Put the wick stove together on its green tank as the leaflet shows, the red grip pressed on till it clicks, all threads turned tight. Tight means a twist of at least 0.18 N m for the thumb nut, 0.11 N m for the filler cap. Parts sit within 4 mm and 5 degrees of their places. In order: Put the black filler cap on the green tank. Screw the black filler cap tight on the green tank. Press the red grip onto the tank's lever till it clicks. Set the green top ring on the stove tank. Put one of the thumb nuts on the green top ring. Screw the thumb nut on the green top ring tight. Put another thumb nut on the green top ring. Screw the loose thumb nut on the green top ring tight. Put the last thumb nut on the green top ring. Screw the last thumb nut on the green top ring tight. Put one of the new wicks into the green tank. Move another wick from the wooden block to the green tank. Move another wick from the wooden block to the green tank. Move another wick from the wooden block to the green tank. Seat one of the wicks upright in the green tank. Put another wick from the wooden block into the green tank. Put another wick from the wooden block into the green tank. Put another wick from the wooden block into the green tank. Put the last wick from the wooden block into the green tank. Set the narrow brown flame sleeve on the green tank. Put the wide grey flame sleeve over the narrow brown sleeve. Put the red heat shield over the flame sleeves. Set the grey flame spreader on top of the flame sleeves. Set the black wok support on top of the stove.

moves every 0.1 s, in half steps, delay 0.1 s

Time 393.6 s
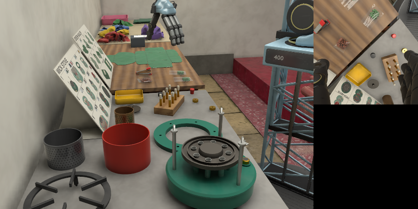C523 R504571620500600500573499432153t500408676i530590678m500590678r470590678e595434596

hold
Ri500503499r500503499
Ri500513494r500513494
Ri500520490r500520490
Ri500528483r500528483
Ri500522485r500522485
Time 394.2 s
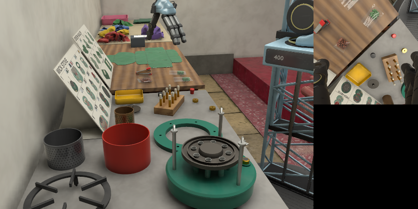C523 R504571620500600500573500431153t500408676i530606671m500590678r470606671e595434596

Ri500512491r500512491
Ri500506495r500506495
hold
hold
R500502498500506500500t500504500m500497500
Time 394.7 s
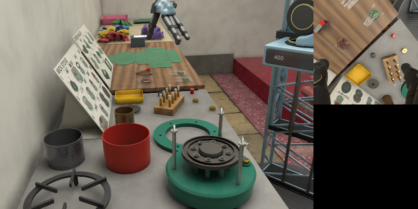C523 R504571620500600500573500431153t500407676i530623658m500590678r470623658e595434596

R501508496500518500500t500507500m500493500
R499514494500532502500t500510500m500490500
R497520491498546502500t500510500m500490500
R498524490498556502500t500510499m500490499
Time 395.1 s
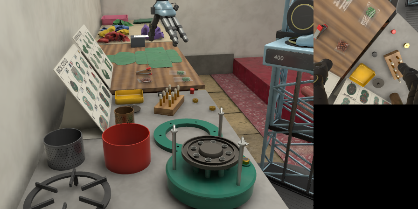C523 R504573619500600499561500421142t500416676i530623658m500581679r470623658e594434595

R498526488497562504500t500508499m500490499
R498526486499566504500t500507500m500490500
R500526486499566504500t500506500m500490500
R498528488500566502500t500507500m500489500
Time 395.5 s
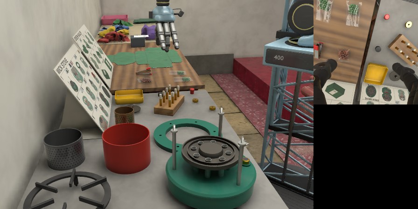C523 R503579617497600499519499402120t500426676i530623658m500568678r470623658e590434592

R498528488500566502500t500507500m500488500
R498528488499566504500t500508500m500488500
R498528486501564504500t500508499m500488500
R498528486502564502500t500509500m500489500
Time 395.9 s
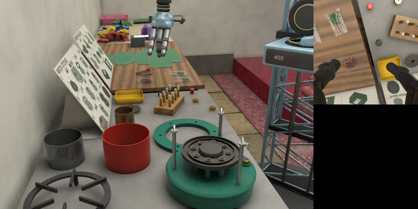C523 R503585614495600500472499404098t500433676i530623658m500554678r470623658e586434587

R498528486502566502500t500509500m500489500
R498528488502566502500t500509500m500489500
R498526488502566502500t500510500m500488500
R498526486502566502500t500509500m500488500
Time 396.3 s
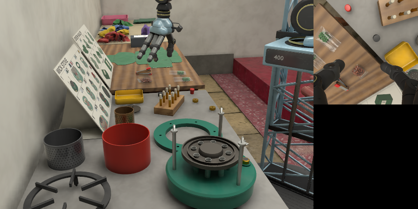C523 R502591612495600504431499428075t500443676i530623658m500541678r470623658e580435580

R496528485504566503500t500509500m500495500
R498530486504566503500t500510500m500496500
R496528485502564500500t500511500m500498500
R496528487502564500500t500512500
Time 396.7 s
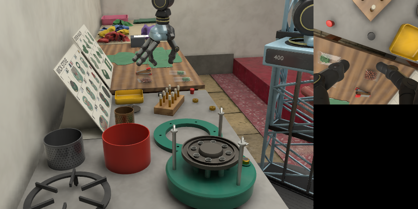C523 R502596609496600508407499462058t500452676i530623658m500533678r470623658e572438572

R498528488504566501500t500504500
R498528486504566501500t500508498i500499500m500486496r500499500
R496528485502566500500t500502500i500501499m500499500r500501499
R496528487502566498500t500505500i500502498m500502501r500502498
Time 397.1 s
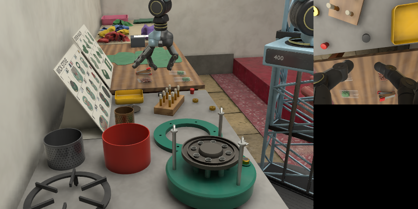C523 R501602606501599511401499515040t500463675i530621660m500525676r470621660e564442563

R496528487502566498500t500507499i500503497m500496499r500503497
R496528485502566498500t500503500i500505496m500503501r500505496
R498528488502566498500
R496530487502566498500i500504496r500504496
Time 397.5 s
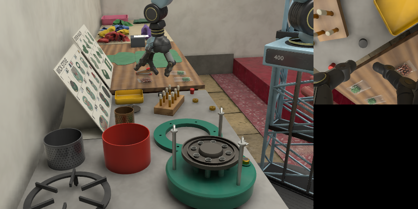C523 R501608604507599510419499559036t500467675i530623659m500527677r470623659e556448555

R496530487502564498500i500501499r500501499
R496528487503564496500
R498526490501564496500
R496528489500556498500
